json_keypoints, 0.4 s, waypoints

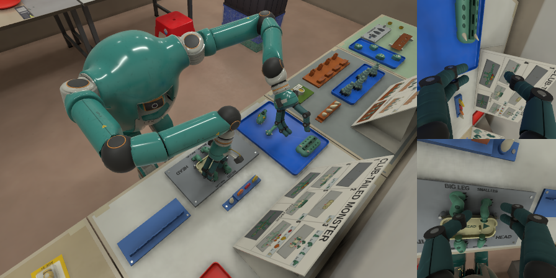R 512 -11 52, 3 -19 -98, 18 -96 19, 50, tips 0 -35 145, 12 33 147, -12 33 147. L 614 289 132, 76 -12 -64, 65 10 75, 64, tips 0 41 145, 12 -40 146, -12 -40 146. Base. Camera 795 -324 777, -44 42 -79, 67 74 3
{"right": {"points": [507.6, 11.5, 170.0, 505.3, 22.9, 45.5, 518.0, -44.8, 58.8], "thumb": [0.0, -34.8, 145.2], "index": [11.5, 32.5, 147.0], "middle": [-11.5, 32.5, 147.1]}, "left": {"points": [523.6, 303.1, 208.8, 641.6, 293.2, 162.9, 586.9, 284.5, 100.2], "thumb": [0.0, 40.8, 144.9], "index": [11.5, -40.1, 146.2], "middle": [-11.5, -40.0, 146.1]}, "base": [0.0, 0.0, 0.000]}

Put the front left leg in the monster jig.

{"right": {"points": [503.7, 37.9, 198.6, 487.8, 65.1, 77.2, 517.3, -1.3, 80.3], "thumb": [0.0, -36.2, 145.6], "index": [11.5, 32.6, 146.9], "middle": [-11.5, 31.8, 147.0]}, "left": {"points": [523.4, 303.3, 209.1, 641.6, 293.4, 163.3, 586.7, 284.6, 100.4], "thumb": [0.0, 41.0, 144.9], "index": [11.5, -40.1, 146.1]}}
